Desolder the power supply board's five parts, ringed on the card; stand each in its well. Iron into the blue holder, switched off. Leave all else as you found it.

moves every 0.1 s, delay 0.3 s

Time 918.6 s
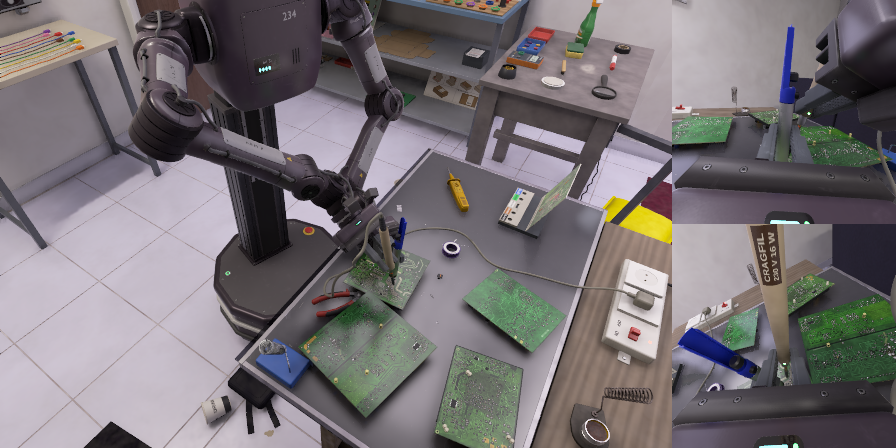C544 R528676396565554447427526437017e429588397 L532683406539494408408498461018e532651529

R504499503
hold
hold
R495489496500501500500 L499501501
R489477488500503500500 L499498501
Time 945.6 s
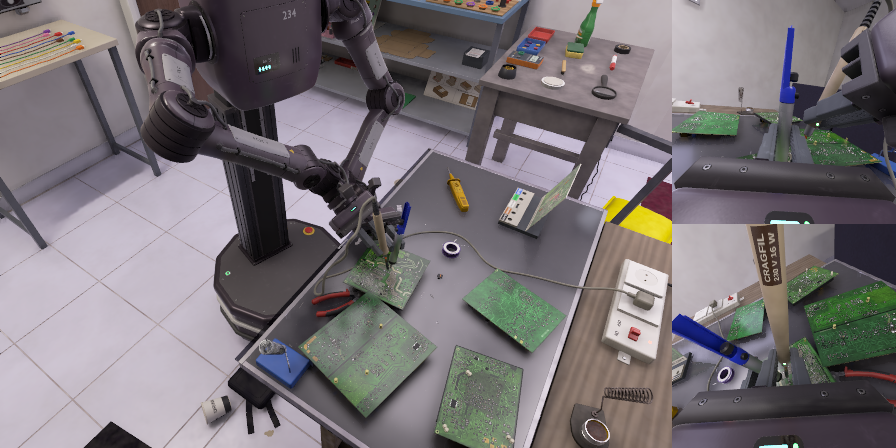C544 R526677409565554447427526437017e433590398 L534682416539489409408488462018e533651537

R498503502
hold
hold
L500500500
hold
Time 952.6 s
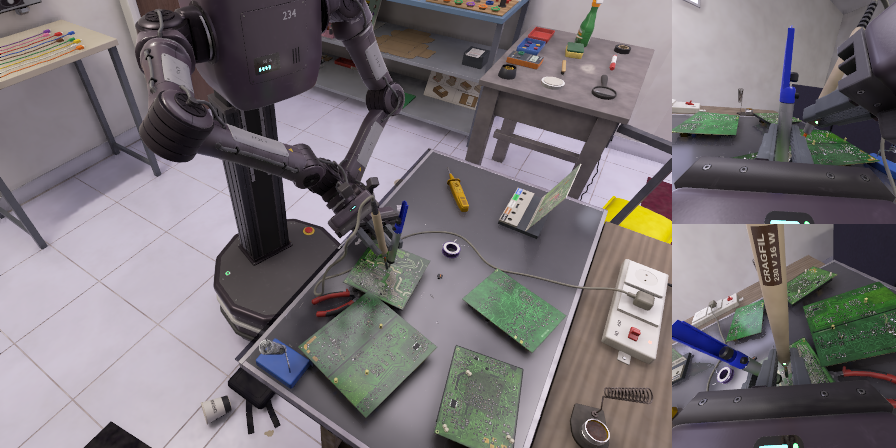C544 R525677409565554446427526437017e433590398 L533682417539488409408488462018e533651536

hold
R499500501
R499503501
R498504501
R498503502
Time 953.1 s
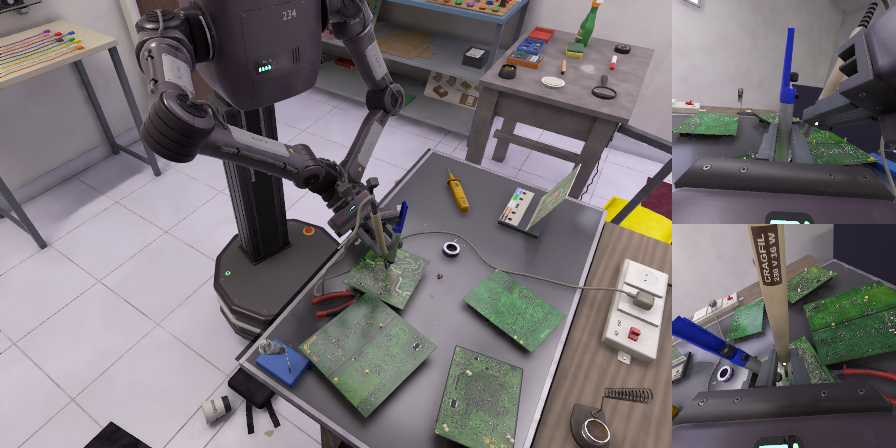C544 R525677410565554447427526437017e433590398 L533682417539488409408488462018e533651536

hold
hold
hold
hold
R499501501
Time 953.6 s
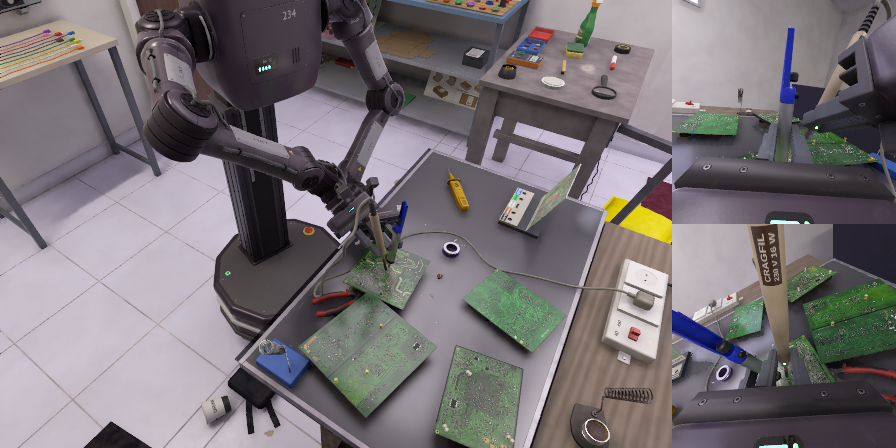C544 R525679410565554446427526437017e434590398 L533682417539488409408488462018e533651536

hold
hold
hold
hold
hold
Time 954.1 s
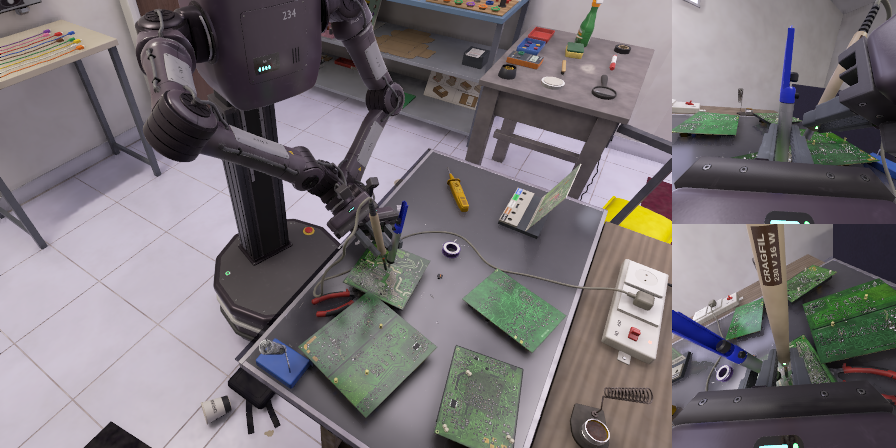C544 R524679410565554446427526437017e434590398 L533682417539488409408488462018e533651536

hold
hold
hold
hold
hold
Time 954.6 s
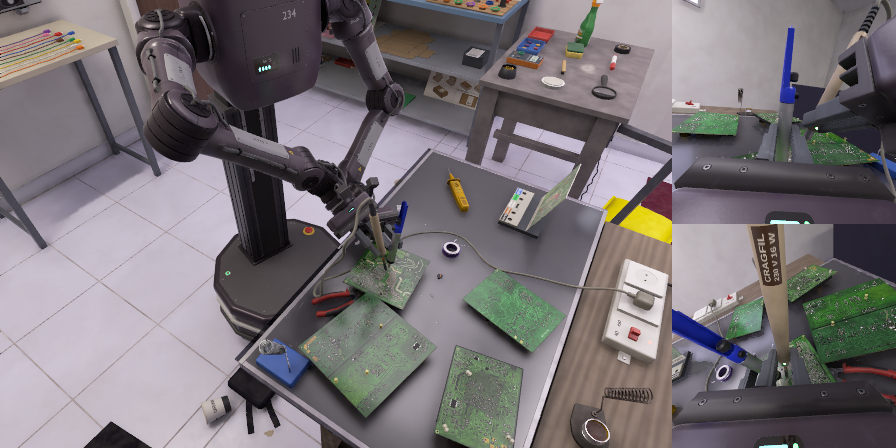C544 R524679410565554446427526437017e434590398 L533682417539488409408488462018e533651536

hold
hold
hold
hold
R500499500 L499499500
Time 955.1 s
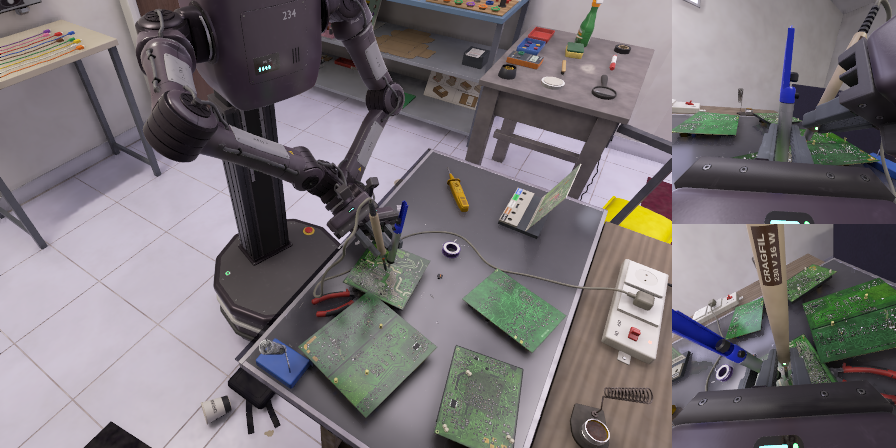C544 R524679410565554446427526437017e434590398 L533682417539488409408488462018e533651536

R500496497 L497500497501500499500
R501492493 L495500495503500497500
R504490485 L492500493505500494500
R506491480 L491502493506500493500
R505495487 L494505497504500495500
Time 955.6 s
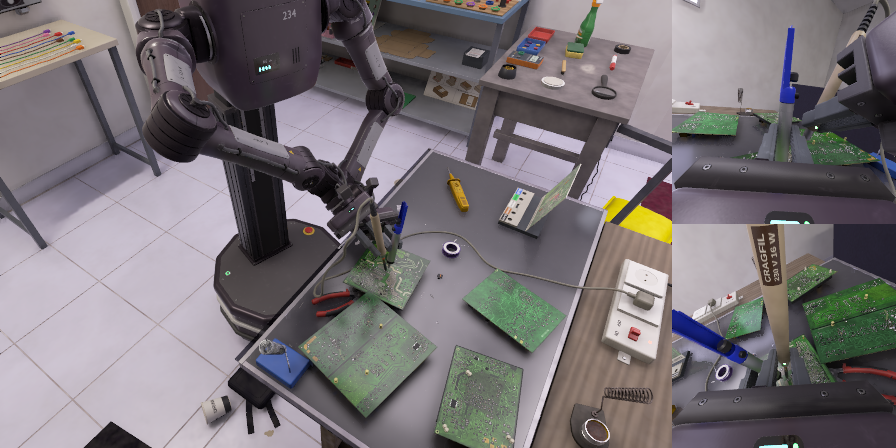C544 R525678409565554447427526437017e434590398 L532682416539489409408489462018e533651536

R504498498 L497507500
R504498504 L499505502
R505499505
R504500503
hold
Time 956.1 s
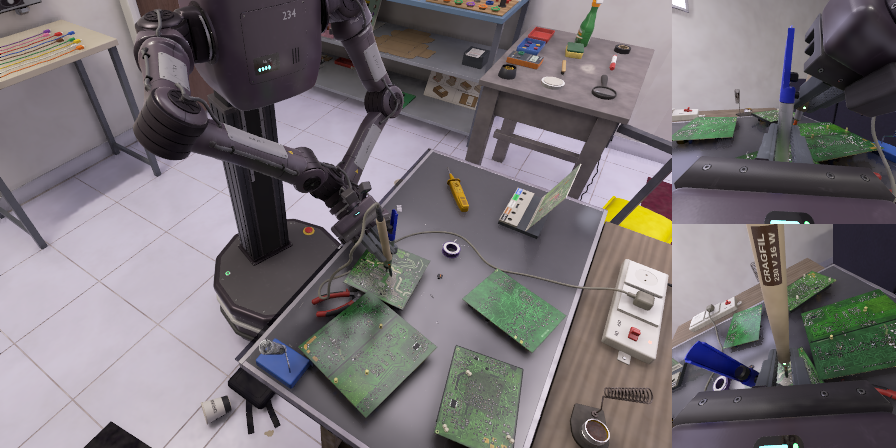C544 R527675403565554447427526437017e432588397 L530684414539491408408500461018e532651533

hold
hold
R495489495500501500500 L498503501
R489478488500503500500e482491495 L498500501
R484471480500508500500e476496494 L499497501
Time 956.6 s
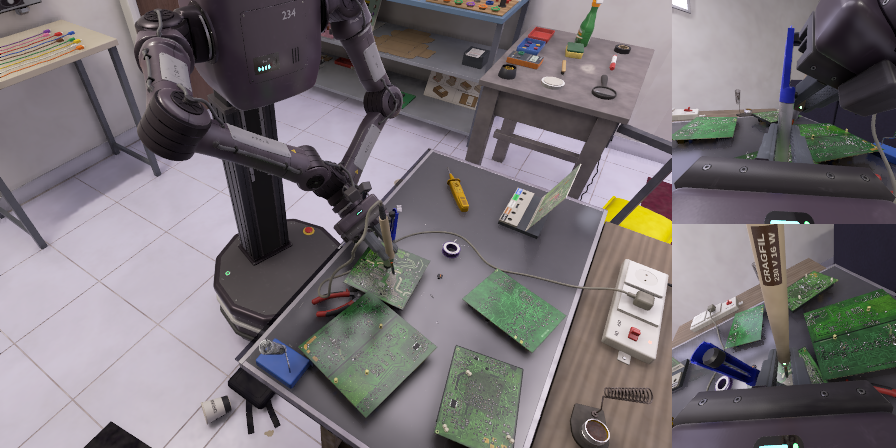C544 R528675404565554446427526437017e433589398 L530684414539491408408499461018e531651533

R484470476500511500500 L499495502
R492473481500510500500 L500492503
R503477488499507500500 L501490504
R515482496499504501500 L502490504
R521488501 L502491504
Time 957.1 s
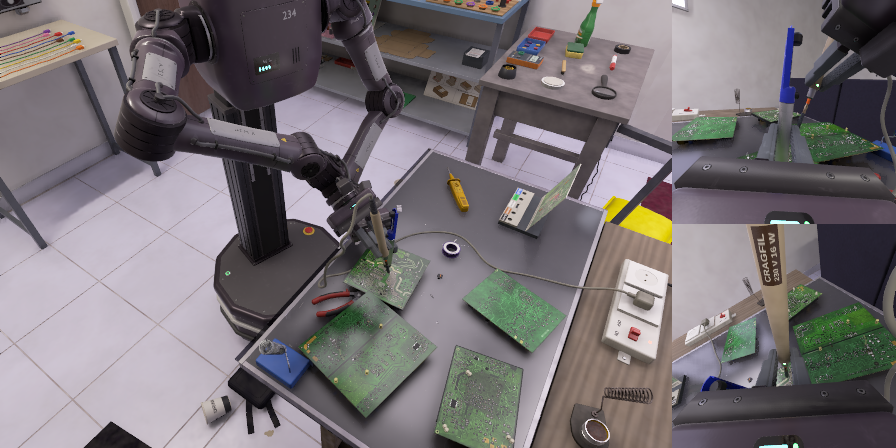C544 R523664396559554440421526445017e422588395 L529683414539492408408500461018e533651534

R514498503 L501493504
R505508503 L500495503
R500518502
R498525501
R498531500
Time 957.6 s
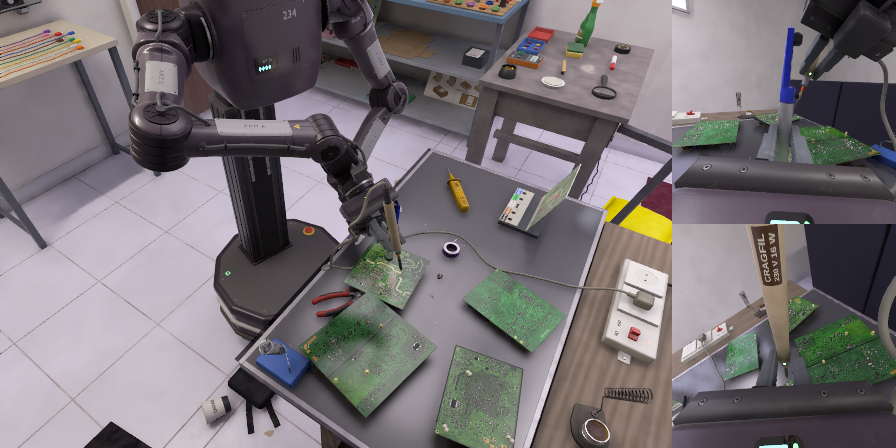C544 R529657393554555436417525451017e426594397 L530678416539492408408500461018e535649536

R499532500 L500495500
R498526500
R497518500
R497512500
hold
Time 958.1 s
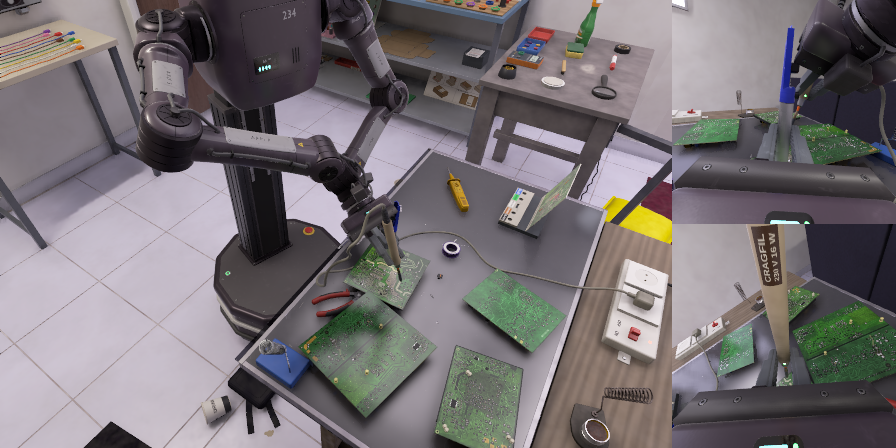C544 R530669393555555438417528451017e429594397 L530679416539494408408500461018e536649537

hold
R497498500495500502500
R496490500495499502500
R493491502496495502500 L500498501497500501500
R490495504497491501500 L501504503497500503500
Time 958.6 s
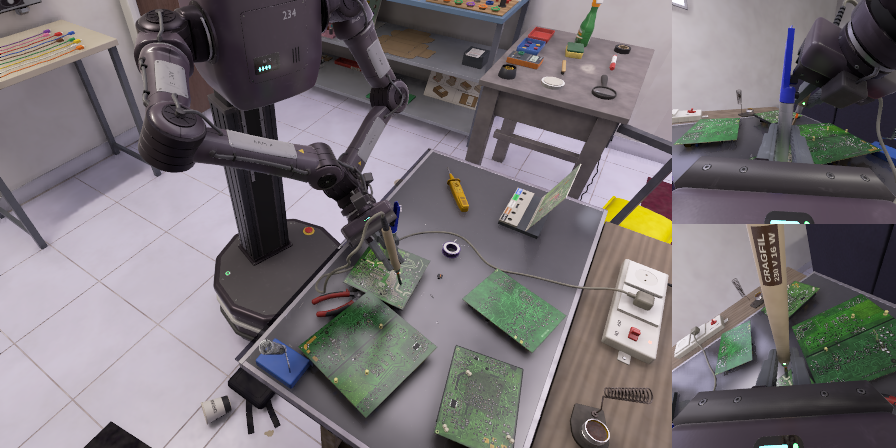C544 R530672393556556439417529452017e430594398 L530679416539495408408500461018e536649537

R488499509498489500500 L501508504497500504500
R489502515499489500500 L501510505497500504500
R493510524500493500500e508491500 L501508505498500504500
R498515530e516507504 L502506504498500503500
R499516528 L502504503498500502500
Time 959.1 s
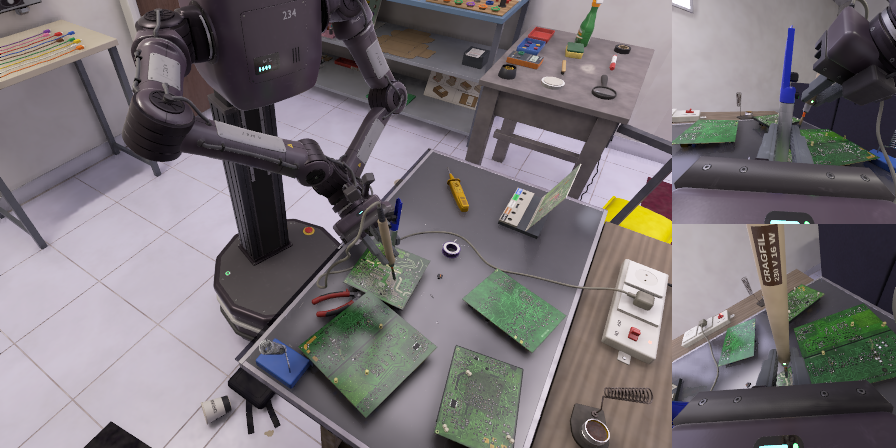C544 R526668395562554443423526442017e426587396 L531679416539490408408495461018e534650537

R498512521 L501503502
R497507514 L499500501500500501500
R497505509
hold
R499500501
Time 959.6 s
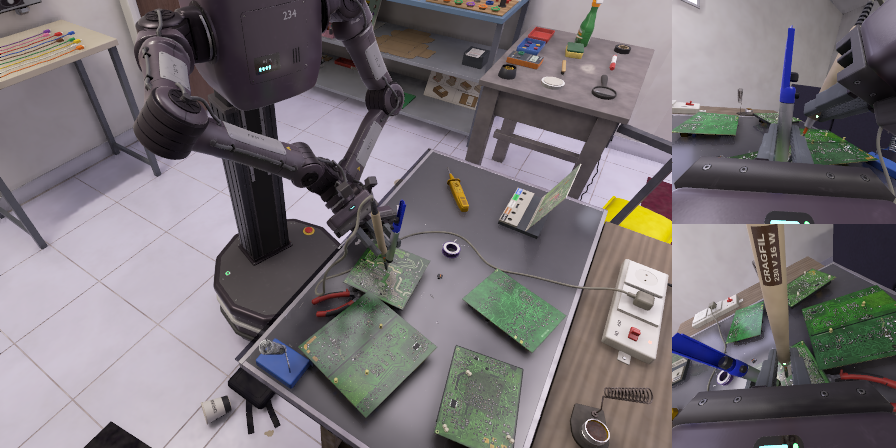C544 R524676408565554447427526437017e432588397 L532682418539488409408489462018e532651537

R499499500
hold
hold
R499501501
R499503501
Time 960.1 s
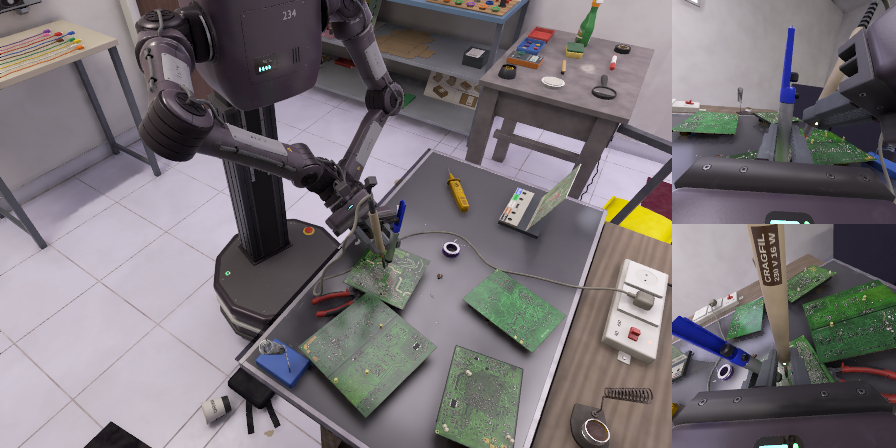C544 R524677410565554447427526437017e433589398 L532682418539489409408488462018e532651537

R499504501
R498503502
hold
R499501502
hold
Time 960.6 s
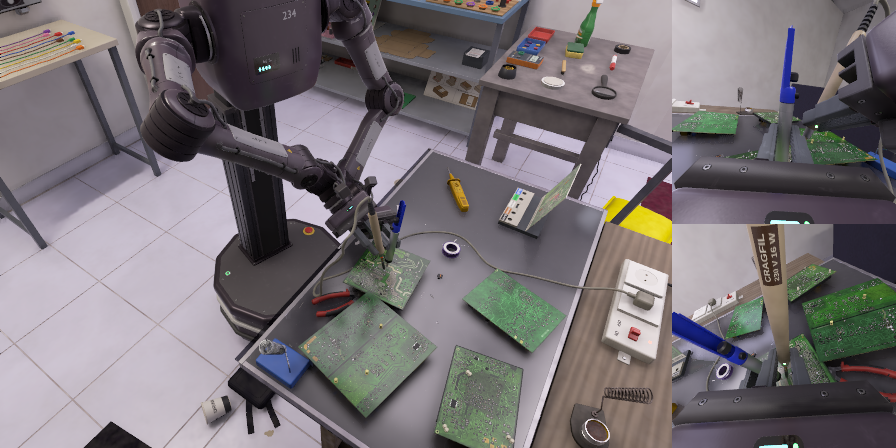C544 R524678410565554447427526437017e434589398 L532682418539489409408488462018e533651537

hold
hold
hold
hold
hold
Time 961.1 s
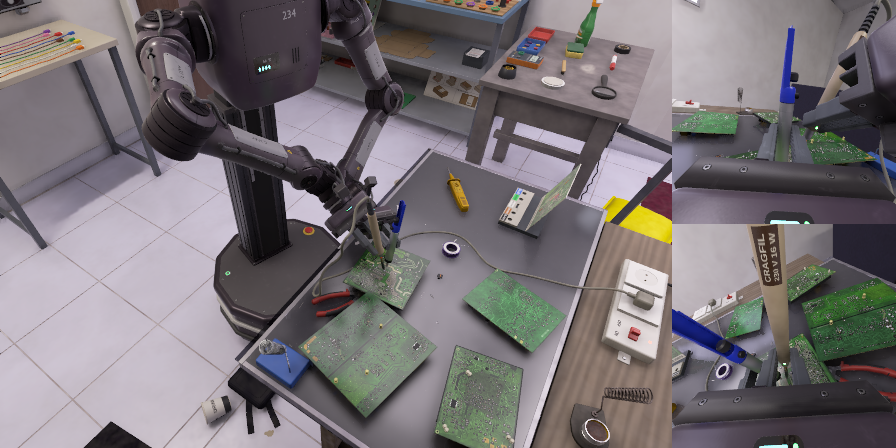C544 R523679411565554446427526437017e434589398 L532682418539489409408488462018e532651537

hold
hold
hold
hold
hold
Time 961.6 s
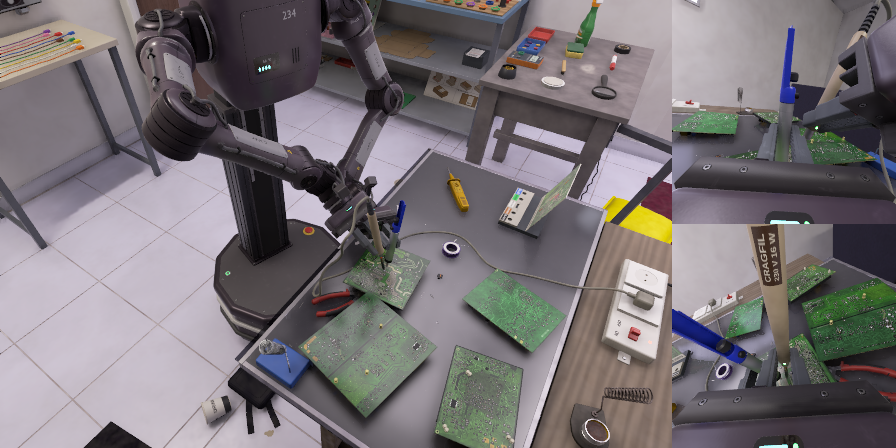C544 R523679411565554446427526437017e434589398 L532682418539489409408488462018e532651537

hold
hold
hold
hold
hold
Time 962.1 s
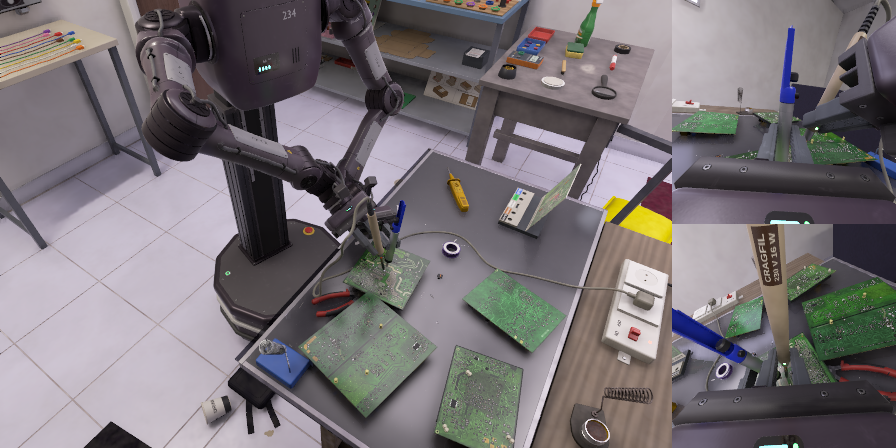C544 R523679411565554447427526437017e434589398 L532682418539489409408488462018e532651537

hold
R500499500 L499500500
R500496498 L498500497501500498500
R501492493 L495500495503500497500
R504490485 L492500493505500495500
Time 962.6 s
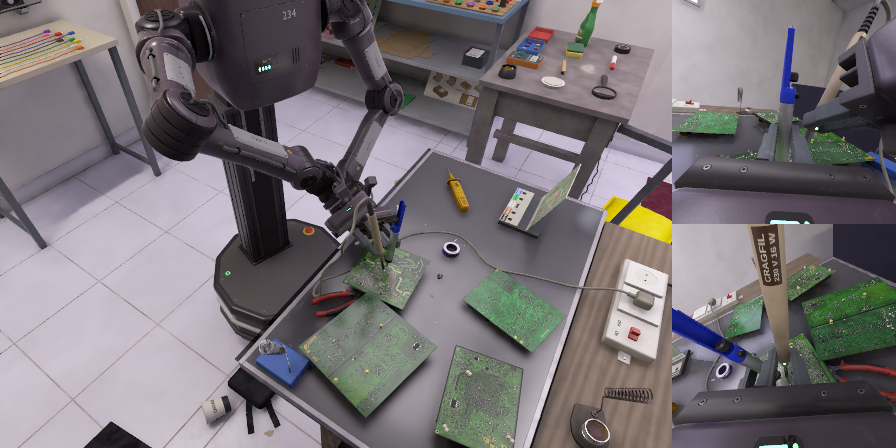C544 R523679411565554447427526437017e434589398 L532682418539489409408488462018e532651537

R506492480 L490501493506500493500
R505495487 L494504496504500495500
R504497497 L498507500
R504498503 L499505502
R505499505
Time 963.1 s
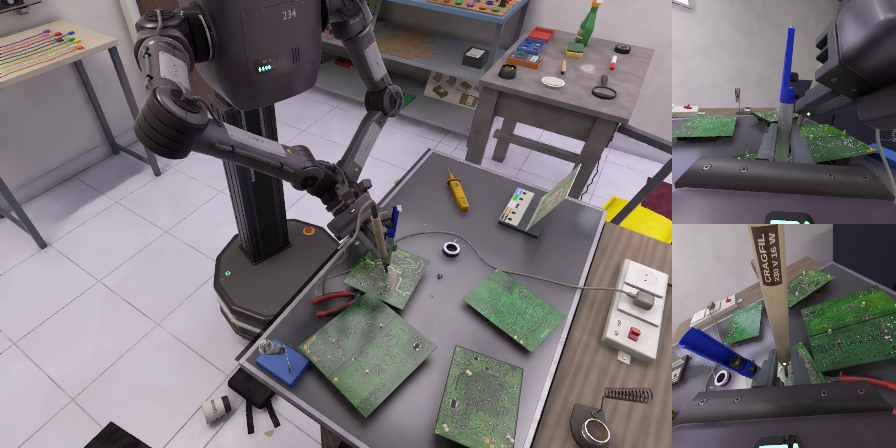C544 R525676405565555447427526437017e431587397 L529683415539492408408498461018e532651535

R504500503
hold
hold
hold
R495488496500501500500 L498502501
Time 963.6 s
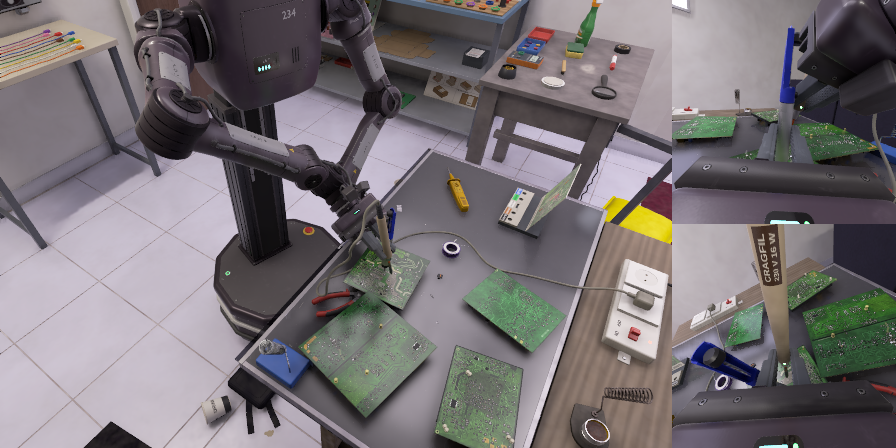C544 R527675404565554447427526437017e432588398 L529684414539491408408499461018e531652534

R489477489500503500500 L498499501
R482469481499508500500 L497495502
R479469477499511500500 L495492503e504498499
R485472481500510500500 L492491504e502499498
R493478489500507500500 L491492504
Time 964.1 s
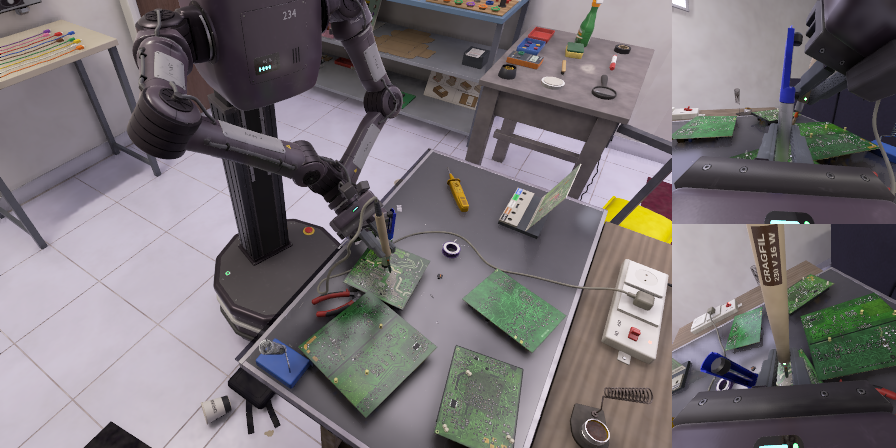C544 R525671402564555446425526439017e427587396 L528684414539492408408500461018e531651534

R502484495499504500500 L490492505
R508490500 L490493505
R505499503 L492494504
R499508503 L494495503
R497518502 L496497502
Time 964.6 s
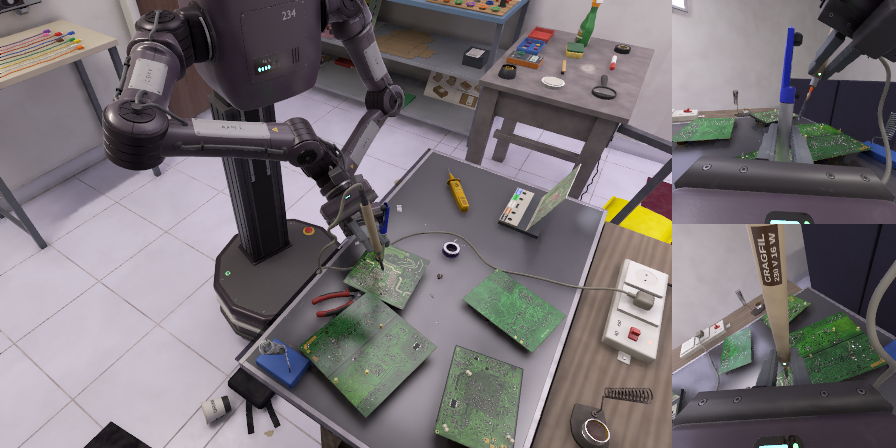C544 R520657393555554437417526450017e418592395 L524680416539493408408500461018e533651535

R498526502e512495502
R499530501e517495502
R499531500
R499525500 L499495499498500499500
R498518500
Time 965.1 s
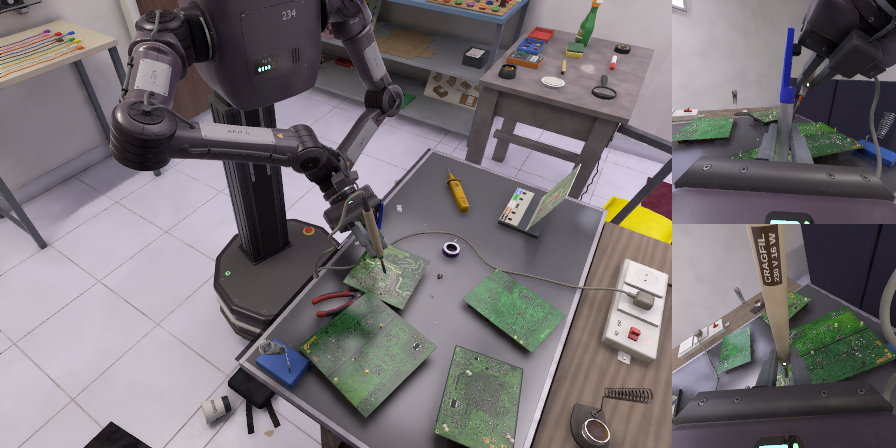C544 R521663394555555437417527451017e421591395 L521679417539494408408500461018e532651536

hold
hold
R498507500
hold
R498505500
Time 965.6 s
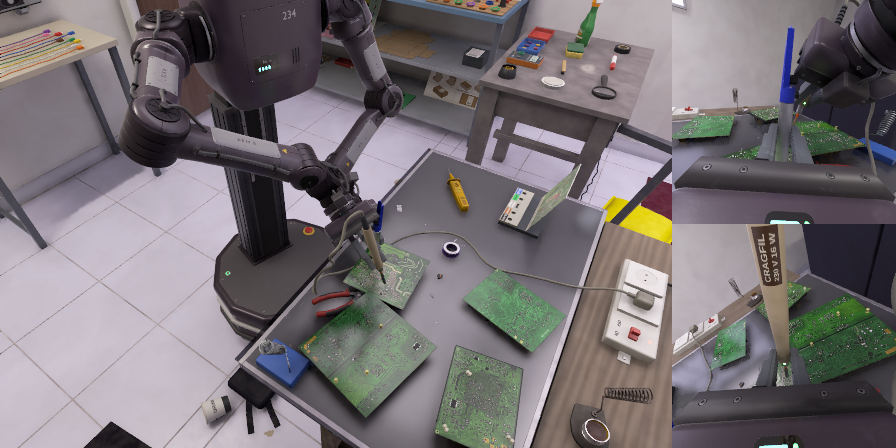C544 R521672394556555439418529451017e424591396 L521680417539495408408500461018e532651536

R497497500
R497489500
R494490502496496502500 L501496501496500501500
R491494505497491501500 L502502503497500502500
R489499510498489500500 L502507504497500503500
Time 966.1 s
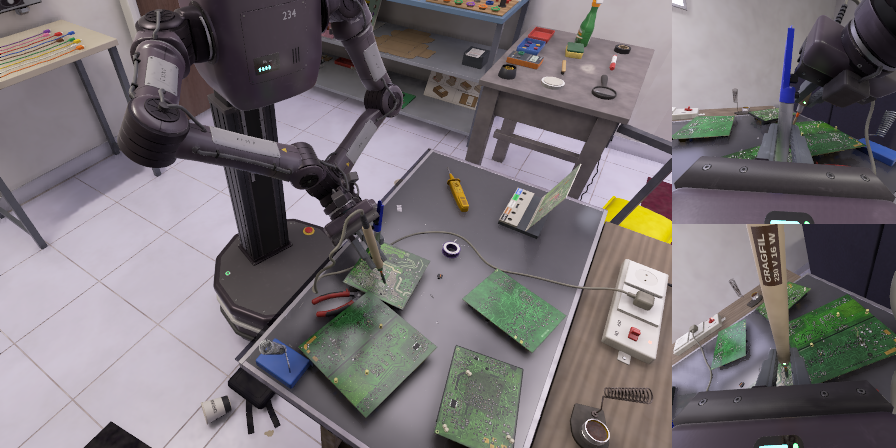C544 R521671394556555438418529451017e423591396 L521679417539494408408500461018e532651536

R490503515500489500500e495481500 L502509505497500505500
R493510524500493500500e502501500 L502507505497500504500
R497515529 L501505503498500503500
R499515527 L501504502498500502500
R499512522 L501502502
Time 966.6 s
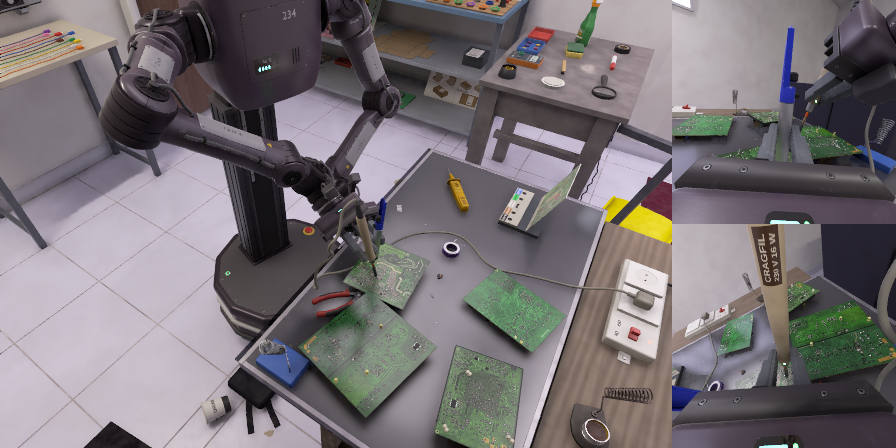C544 R516669398564554446426526438017e421581395 L522680418539490409408493461018e530652536

R498508515 L500501502500500501500
R497505509
R497502505
hold
hold
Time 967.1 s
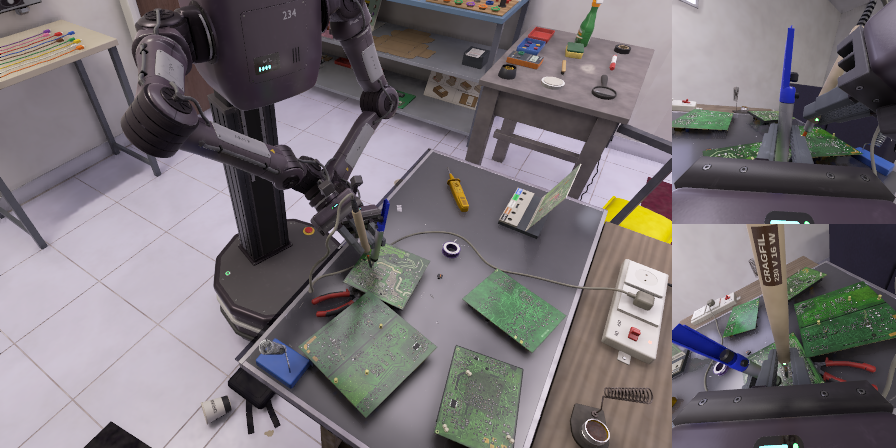C544 R515676410565554447427526437017e428586396 L523682419539489409408488462018e529653536

hold
hold
hold
L500499501
hold
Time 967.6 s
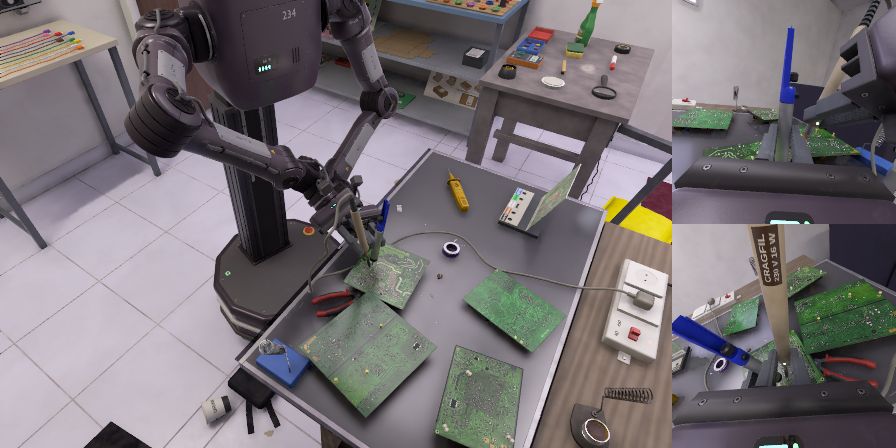C544 R515677411565554447427526437017e429586397 L523682419540489409408488462018e529653536

hold
R500501501 L500499501
R500503501
R499504501
R498504502 L500499500
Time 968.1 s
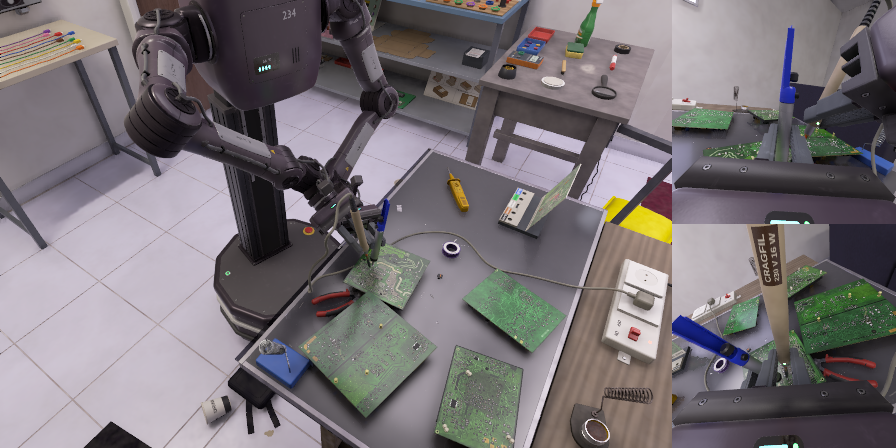C544 R515677411565554447427526437017e429587397 L523682419540489409408488462018e529653536

hold
hold
hold
hold
hold
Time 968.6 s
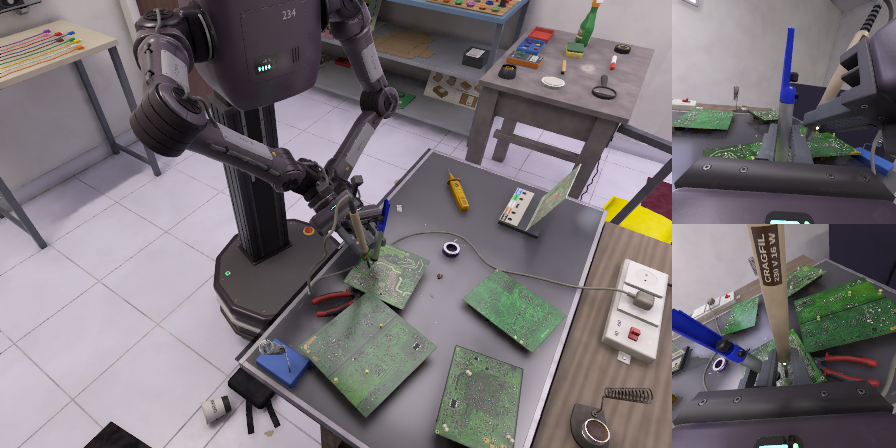C544 R514678412565553446427526437017e431586397 L523682419540489409408488462018e529653536

hold
hold
hold
hold
hold
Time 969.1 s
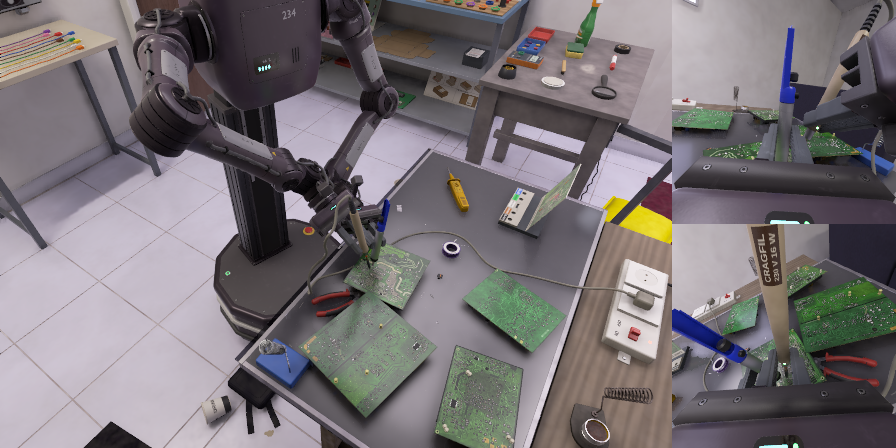C544 R515679412565553446427526437017e431586397 L523682419540489409408488462018e529653536

hold
hold
hold
hold
hold
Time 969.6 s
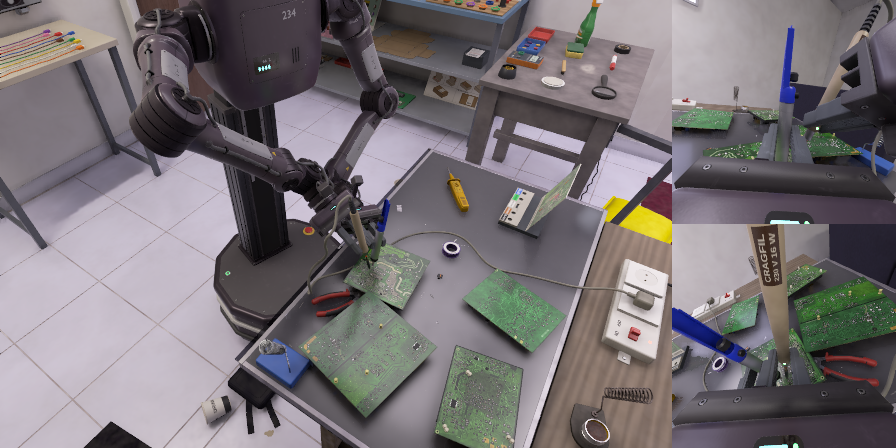C544 R514679412565554446427526437017e431587397 L523682419540489409408488462018e529653536

hold
hold
hold
hold
R500500500
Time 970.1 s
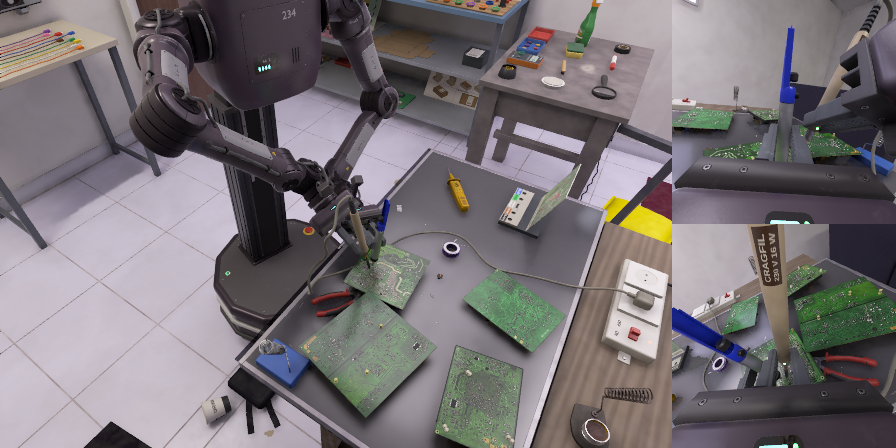C544 R514679412565554446427526437017e431587397 L523682419540489409408488462018e529653536

R500496498 L497500498501500498500
R501492493 L495500495502500496500
R505490485500500500500 L492500493504500495500
R506492480 L491502493506500493500
R505495487 L494505497504500495500
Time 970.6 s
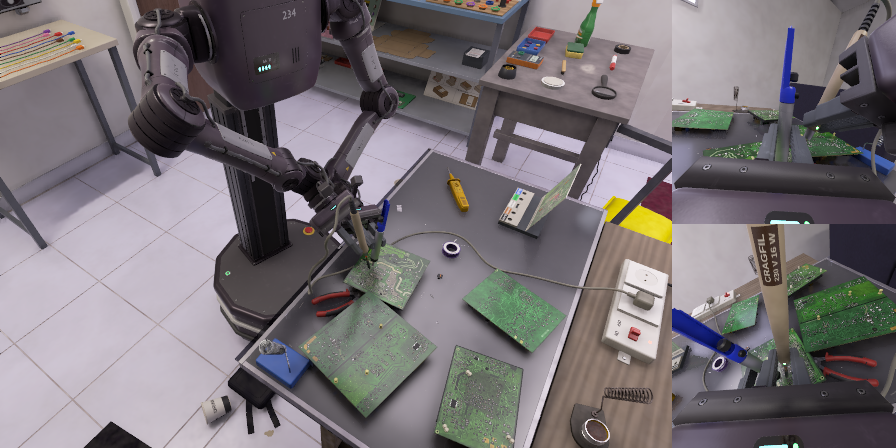C544 R515678411565554447427526437017e430587397 L523682418539489409408490462018e529653536

R504498498 L497507500
R505499504 L499505502
R506499505
hold
hold
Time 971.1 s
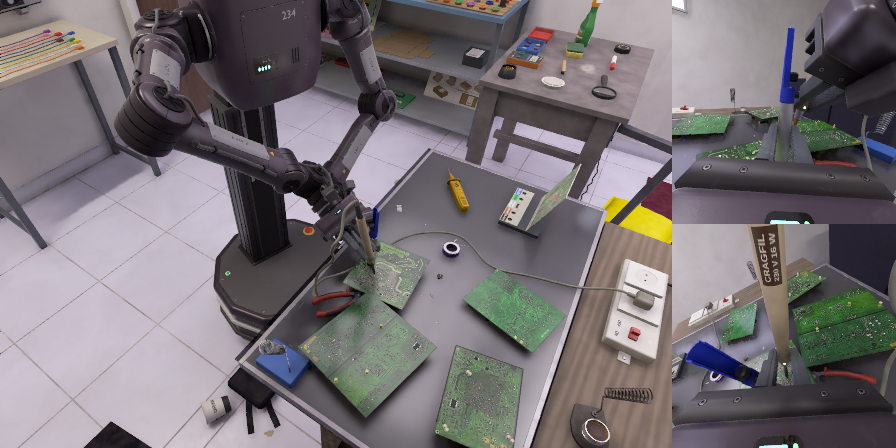C544 R517675405565554447427526437017e426585396 L520684415539491408408500461018e527653533

hold
hold
R495489496500501500500 L499502501
R489478488500503500500 L499500501
R485472480500508500500 L500497502
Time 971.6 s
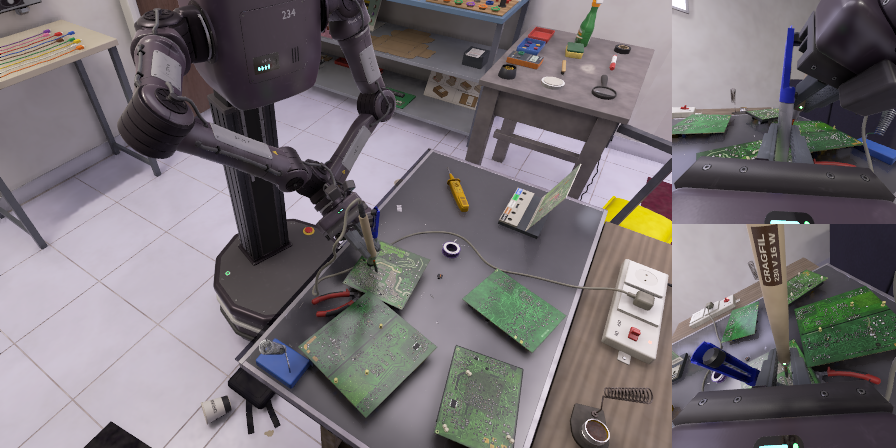C544 R518675405565554447427526437017e427587396 L520684415539491408408499461018e527653533

R484470477500511500500 L499495502
R492472482499510500500 L500492503
R503476489499507500500 L500490505
R513482496500504500500 L501490506
R518489501 L501491505
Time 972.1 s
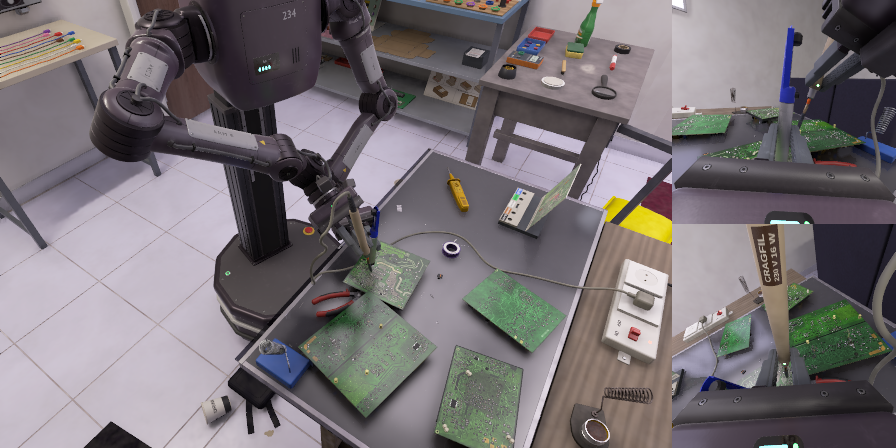C544 R513664397559555441421526445017e413587394 L520683416539492408408500461018e528653534

R514499503 L500493504
R506508503499500500500 L500495503
R500518503
R499525502
R499530501
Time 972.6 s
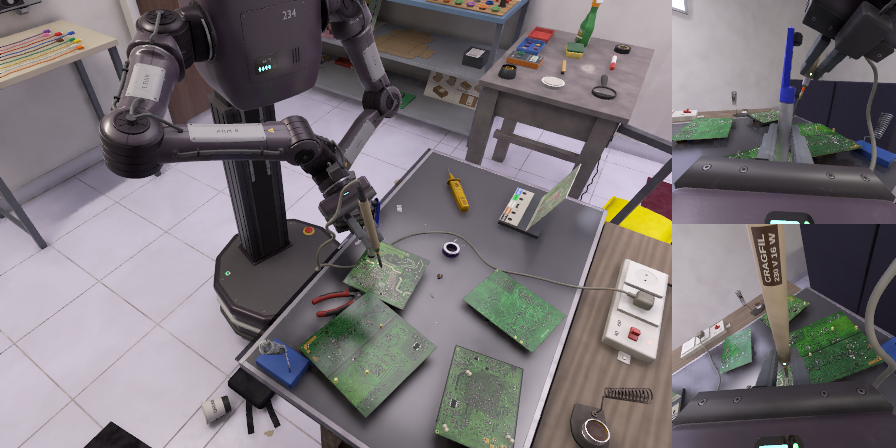C544 R519657395555555437417526451017e415596395 L520678418539492408408500461018e531652536

R499531501
R498525501
R497518500 L499494500
R497512500
hold
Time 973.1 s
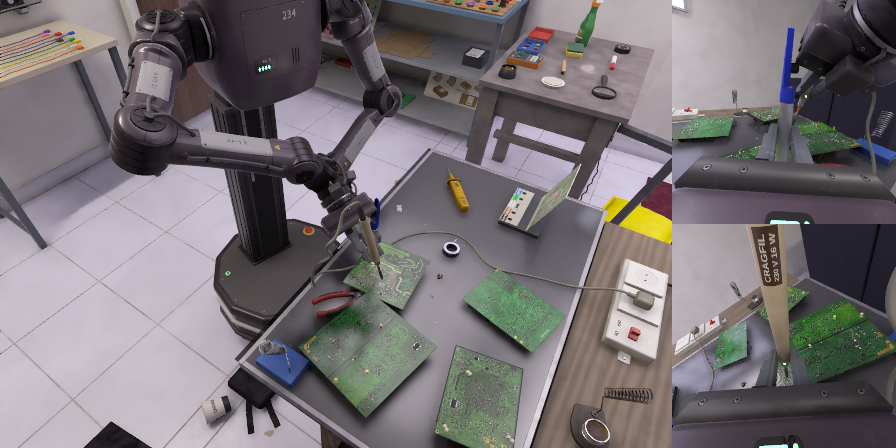C544 R519669395556555438417529452017e420594395 L520679418539494408408500461018e531652536

hold
hold
R498498501
R497490501
R493491503495495502500 L500498502497500501500
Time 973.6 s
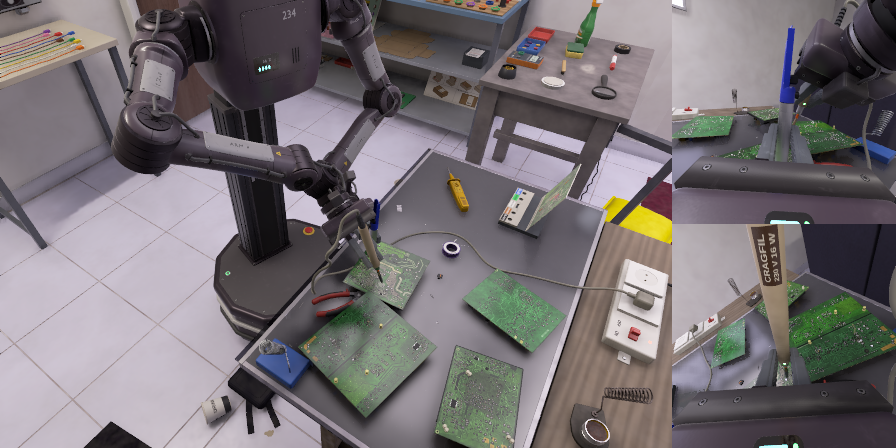C544 R519672395556556439418530452017e421594396 L520679418539495408408500461018e531652536

R490495505496491501500 L501504503497500502500
R489499510498488501500 L503508504497500504500
R490502515500489500500 L501510505497500505500
R493510524500493500500e503499500 L501508505498500504500
R498515530 L501506504498500503500
